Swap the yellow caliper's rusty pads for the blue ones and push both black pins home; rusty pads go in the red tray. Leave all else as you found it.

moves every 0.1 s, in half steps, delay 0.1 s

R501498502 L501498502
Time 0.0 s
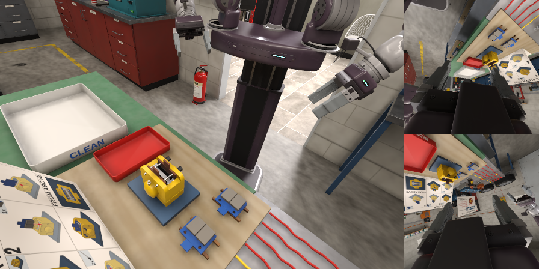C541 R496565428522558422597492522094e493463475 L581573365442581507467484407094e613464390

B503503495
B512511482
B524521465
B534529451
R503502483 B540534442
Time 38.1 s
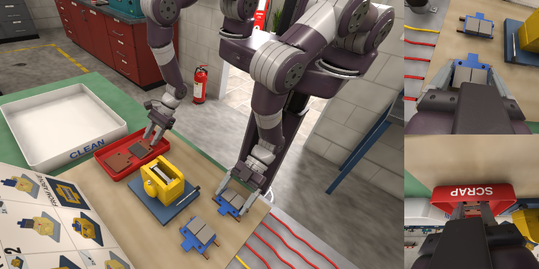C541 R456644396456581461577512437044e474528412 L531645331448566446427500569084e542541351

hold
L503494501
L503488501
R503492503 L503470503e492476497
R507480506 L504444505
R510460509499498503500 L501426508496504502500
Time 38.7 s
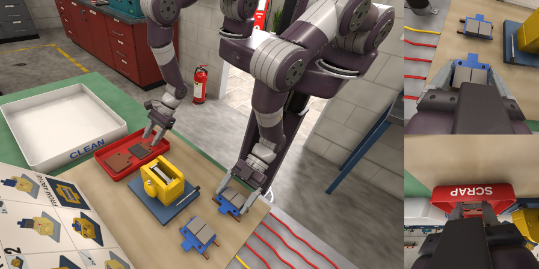C541 R456642396456581461577512437044e474526412 L531640331449567446427500569084e541535351

R516436512499496503500 L495420513492514501500
R522422505501486506500 L479424516484528503500
R528422490499470513500 L462438517474542505500
R534426472499454522500 L450450520468552506500
R538434457497442528500 L447454524466558506500
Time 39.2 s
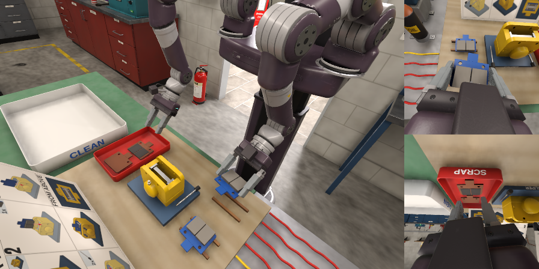C541 R462625395456577454585518450044e476511413 L525622336435558451446510584084e542525350

R542438451496434530500 L445454524466560506500
R543440448497432532500 L446454526466560506500
R543440450497430532500 L449454527464560507500
R546440451497430532500 L449454527464560507500
R547440453497432532500 L449456529466560506500
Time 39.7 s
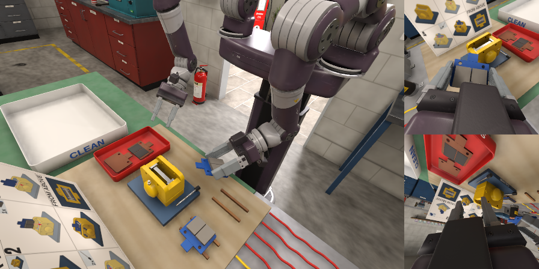C541 R472608382471566430589544505044e479501415 L510610343412542478495538592084e548519343

R547440453497432532500 L452456530466560506500
R546442456496432530500 L456458528466560506500
R545444458498434529500 L457460526466558506500
R537454466498444525500 L464466523469548505500
R527466477497460519500 L477476517479532503500
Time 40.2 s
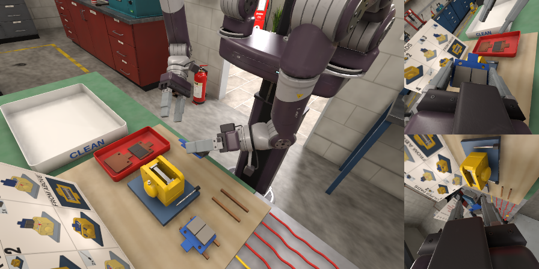C541 R483595371497561420560565547044e484490416 L498601350408536512534563570084e550511340

R517480488498476510500 L489486509490518502500
L495492504495508502500
L500496500498502501500
hold
hold
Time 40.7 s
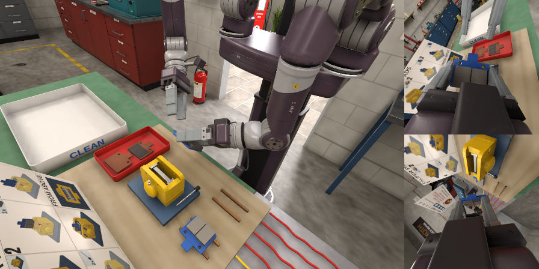C541 R486590367507560420543570557044e486486416 L495597352410537524543570557084e550508340

R503504492
R503512481
R505522472501500502500
R504526465
R506522469
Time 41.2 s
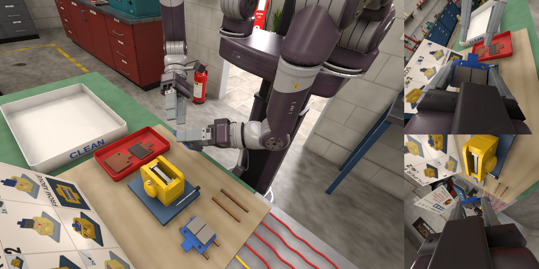C541 R487594362507560421543570557044e487491410 L495597352410537524543570557084e550508340

R505516478
R505510487
R503504492
R501500497
hold
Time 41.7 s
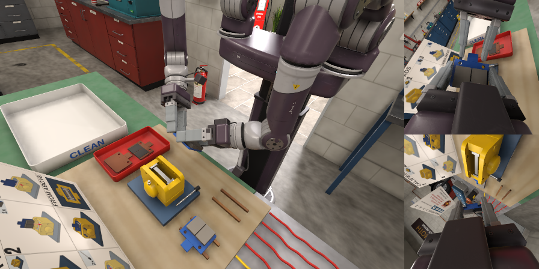C541 R487598357507560421543570557044e488494407 L495597352410537524543570557084e550508340

hold
R503498501500500500460
R503498501500500500460
R501498502500500500468
R501498502
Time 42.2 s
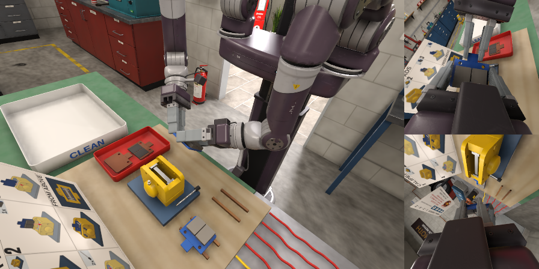C541 R487598357507560421543570557026e488494407 L495597352410537523543570557084e550508340

hold
L503498503
hold
hold
L503498503500500500510
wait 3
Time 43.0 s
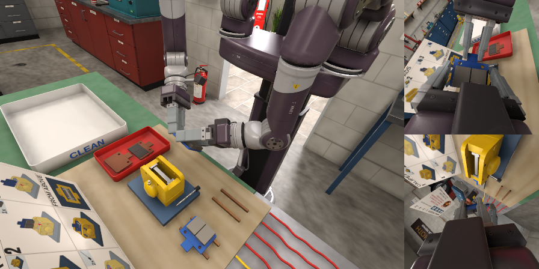C541 R487598357507561421543570557026e488494407 L495597352410537523543570557094e550508340

L504496500
L511494500
Re499502503 L528488494e515490480
L551480486
R502494499499500507500 L560482478506490499500
R498492496498498516500 L555494467516474497500
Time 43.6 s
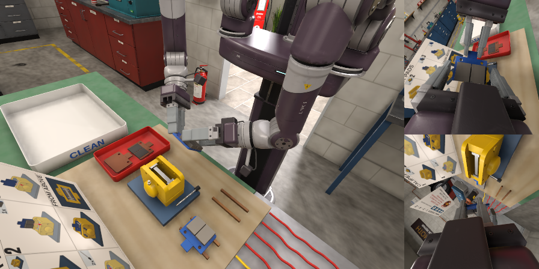C541 R487598357507561421543570557026e488494407 L501595350410537523543570557094e554505337

R492488488498492534500 L538508457525458498500
R486482478494486555500 L517528451532444494500
R481478471496482570500 L506540445539436494500
R479478472502480574500 L506544445541432493500
R481482471512480576500 L509544446540432491500
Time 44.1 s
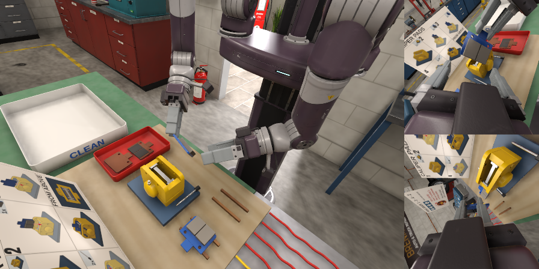C541 R484595352490559420506581559026e495492404 L509599338408538495516550585094e558509333

R482486473520480574500 L510544448538432492500
R482496473529480570500 L511546447538432492500
R482506473538478566500 L512546449540430491500
R482518475546476558500 L511548451538432492500
R485528476549476551500 L511550456534438494500
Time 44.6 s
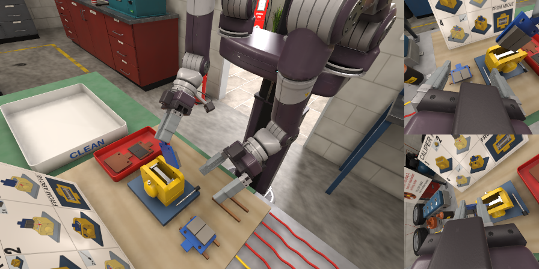C541 R478594344463562431447547571026e507490398 L511612323426554459461516591094e548513341

R489528481544480540500 L505556463528450494500
R494520487530486528500 L498562470518468496500
R497508493516492517500 L494556481510484498500
R499500498507496506500 L493542490
R501496502 L497524497
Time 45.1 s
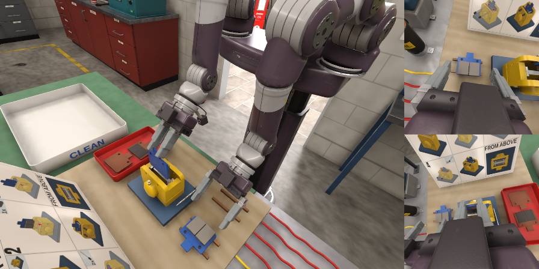C541 R474601340451570448427500569026e512494391 L511629312447567448430500571094e543522343

hold
hold
L501498502
hold
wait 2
R499498503
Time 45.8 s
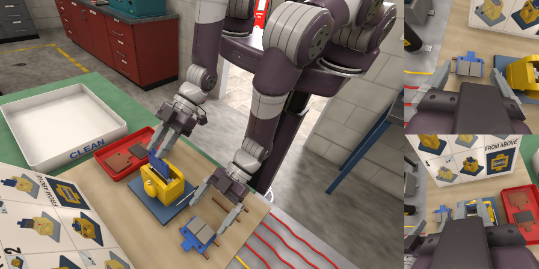C541 R474601340451570448427500569026e511494391 L511631312447567448430500571094e542523343

L501498502
hold
R502496504
hold
R501498502499500503500 L500500500
R500506500 L496510495500498500500
R500514500499500503500 L491524489500496500500
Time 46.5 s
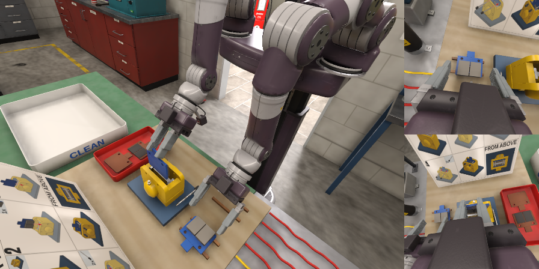C541 R474601340451569448427500569026e511495391 L511631312447567448430500571094e542524343

R498520496499500503500 L483536481500496500500
R496524495 L482544479500496500500
R497532499 L486538482498496501500
R501536502498500501500 L487528486
R502542504 L492520492
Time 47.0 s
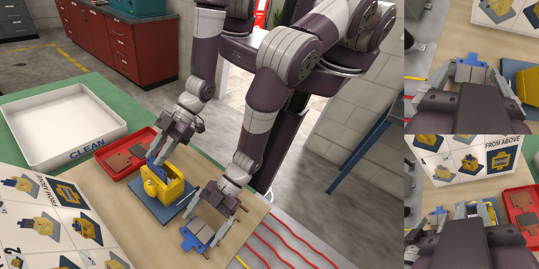C541 R473609339449568447427499569026e510504388 L506642307449567446427500569094e542536343

R503542503 L496512495
R503530503 L497504499
R501514502
R502504504
hold
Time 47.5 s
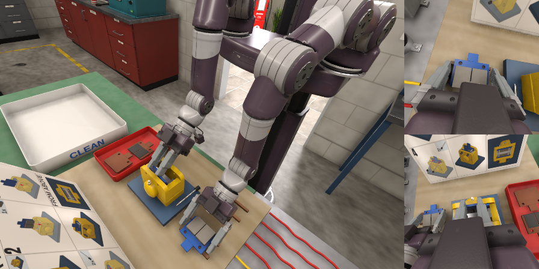C541 R473618339449568447427499569026e510511386 L505645305449566446427500569094e542538343

L501498502500500500460
L501498502500500500460
L501498502500500500460
L501498502500500500490
L501498502500500500490
L501498502500500500490
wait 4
R501498502500500500518
hold
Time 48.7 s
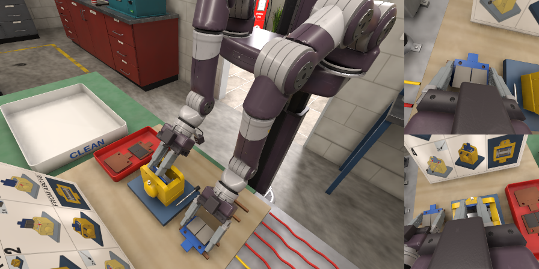C541 R473618339449568447427499569026e510511386 L505645305449567446427500569084e542538343

hold
hold
R502494505 L501494502
R509488511 L501488502
R519474522 L502468504
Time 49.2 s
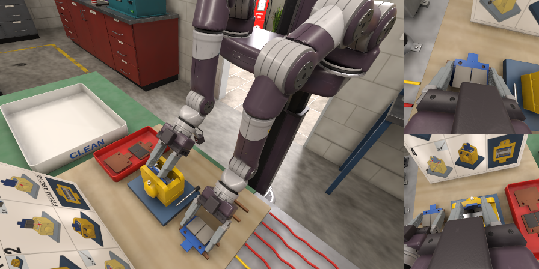C541 R473618339449568447427499569044e510510386 L505644306449567446427500569084e542537343

R531458535498496501500 L505442506
R530450539492486501500 L503422512499506503500
R521456537482470499500 L499416522500514509500
R510464528473456499500 L490426533498528516500
R503472521466444498500 L480442544500546524500
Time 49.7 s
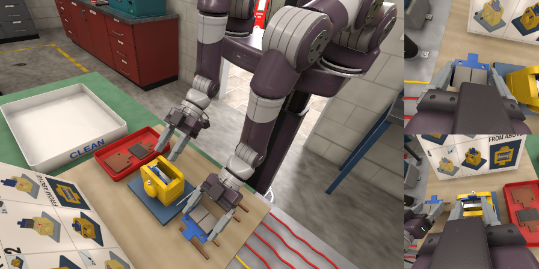C541 R480607347458562434418505556044e506502394 L505627309442564450433497574084e544521342

R502476519461436496500 L473452553500558530500
R503476521459434496500 L474454560499562533500e540510452
R502474525457434497500e383554567 L477454563500562535500
R503472527457434497500 L481452565501562537500
R503472531457434497500 L483452565500562535500
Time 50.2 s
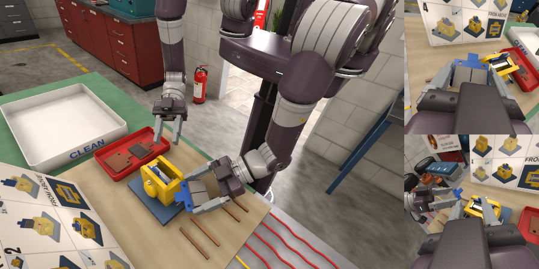C541 R480600353507533406401516498044e477513411 L499615324411544490482485597084e554522331

R500474535458434499500 L486452563498564536500
R501474537460436498500 L489452564498564536500
R501476537462438497500 L493454562500562535500
R499482533467448499500 L495456562499560533500
R500488524478464499500 L498458560499560533500
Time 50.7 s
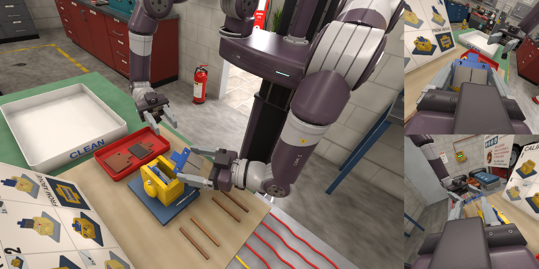C541 R480594362560499420420506440044e467531419 L495604341411515544542489590084e556529327

R502492514487480499500 L500464550501550528500
L500474535502534519500
R503496503498498501500 L503484521500520511500
hold
L502496504499502503500
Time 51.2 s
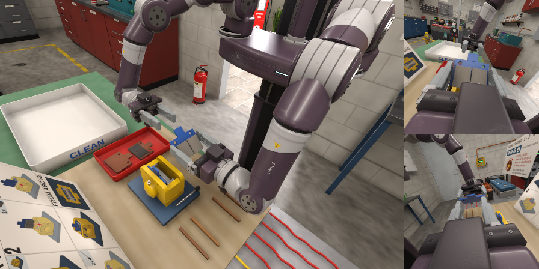C541 R480593364570493429429500429044e466534419 L495597351430500571571499570084e553533329

hold
hold
L502496499
hold
R504498500
hold
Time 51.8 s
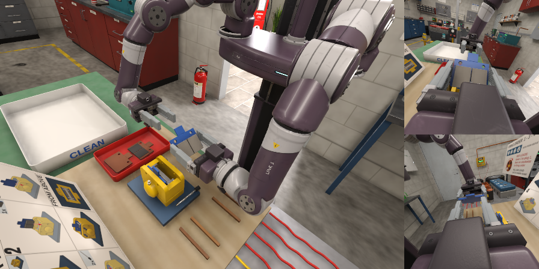C541 R480593364570493429429500430044e466534419 L495597351430500571571500570084e553533329

hold
hold
R510496493
R522496486497500499500
R534494478
R539494474499502498500
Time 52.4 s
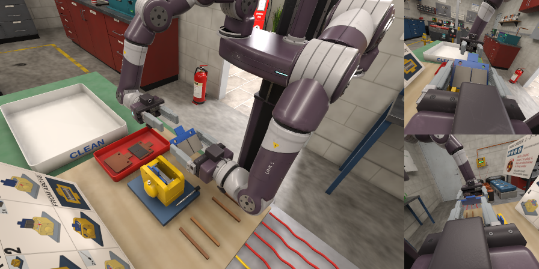C541 R483592362570492429429500430044e467534417 L495597351430500571571500570084e553533329

R535494476
R525496482
R517498488
R510498493
R505496498
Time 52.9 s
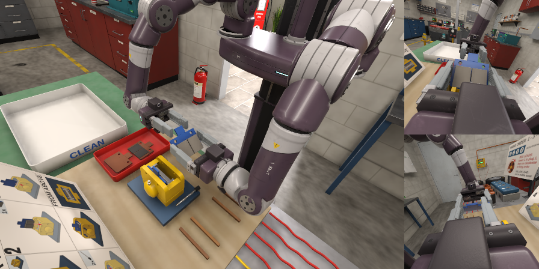C541 R490592356570492429429500430044e471532412 L495597351430500571571500570084e553533329

hold
hold
R501498502498500501460
R501498502498500501460
R503498501500500500461
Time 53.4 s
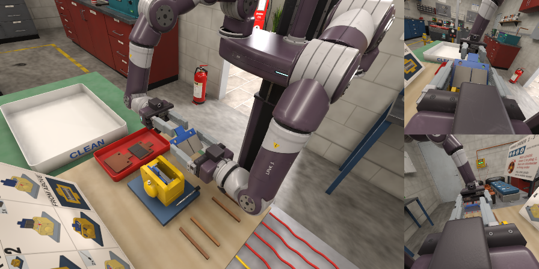C541 R490592356570491429428500430026e472532411 L495597351430500571571500570084e553533329

hold
hold
hold
L501498502500500500510
hold
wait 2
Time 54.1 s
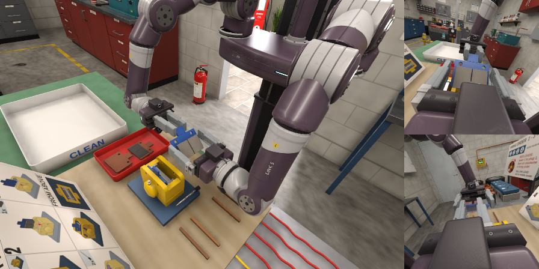C541 R490592356570492429429500430026e472532411 L495597351430500571571500570094e553534329

L506500499
L511498495
L522498481
L540498462500498500500
R501498497501506502500 L550504456500490496460
R499496494506516504500 L551514458499478487460
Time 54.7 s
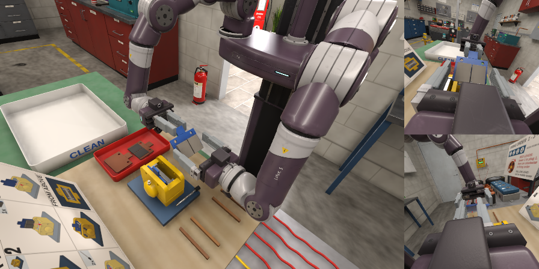C541 R490592356569492428428500430026e472531412 L501597344429501570570499571093e559533325

R495494489515532509500 L540524467495462478460
R487492482524550514500 L529534481492446468476
R484492479531562515500 L526538490495438463500
R482494479536566512500 L527542492494438461500
R482498479539568509500 L528544490493438459500
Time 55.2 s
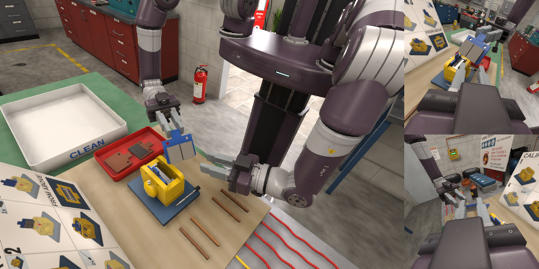C541 R487591351538512408408501462026e476516412 L509605337410521538536491593030e566525322

R480502480539570504500 L530544489493436459500
R480508485541572499500 L534544487494436461500
R482516488541572493500 L535542489494438461500
R483526492536570488500 L530532493492448468500
R486532493532570484500 L523520497495464478500
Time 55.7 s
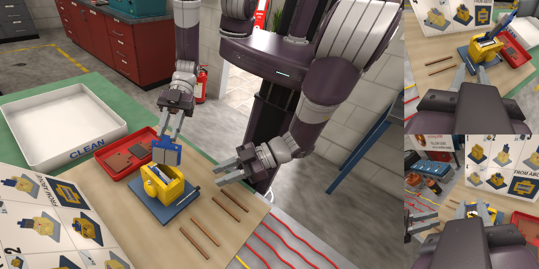C541 R481594346476550417404501528026e499496400 L518617334418554483475494597030e557519333

R492530492526560484500 L510510498497480488500
R501520493517540488500 L502502499
R502510495508522494500
L498498501
R502496499
